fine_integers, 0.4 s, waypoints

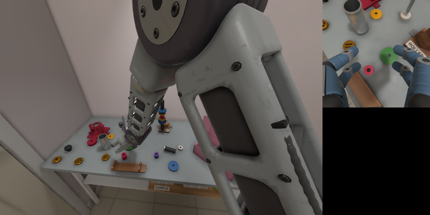R 711 444 873, 38 53 -76, 81 -59 -1, 65, tips 19 -41 147, 18 40 147, -18 41 147, -18 -41 146. Base. Camera 317 198 1360, 85 8 -52, 9 -100 0
71095,44430,87338,-23907,-12085,-8828,6520,1851,-4086,14652,1842,4034,14673,-1842,4090,14651,-1842,-4098,14628,0,0,0

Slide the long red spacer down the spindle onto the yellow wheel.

68803,45402,84977,-23741,-12856,-8242,6523,1851,-4070,14669,1842,4042,14679,-1842,4069,14645,-1842,-4079,14629,-5,2,0
